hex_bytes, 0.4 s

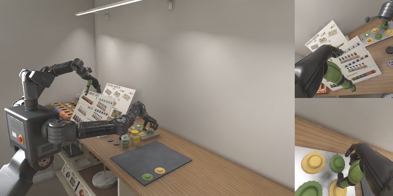R 39 608 1395, 0 100 0, 97 0 24, 35, tips 15 13 111, 16 81 113, 6 45 66, -10 41 59, -22 41 53. L -367 327 1381, 0 100 0, -60 0 -80, 96, tips 15 12 123, 21 -106 124, 4 -106 125, -13 -107 122, -28 -104 102. Base. Camera 645, 1 25 97, 100 -3 0

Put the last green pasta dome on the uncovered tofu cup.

3967DB7A57F2806855A1D8017F380B7F38077F48007F98438017F281B80A7EB8228038047FF800800800000800800800800800800800800800800800800800800800800800800
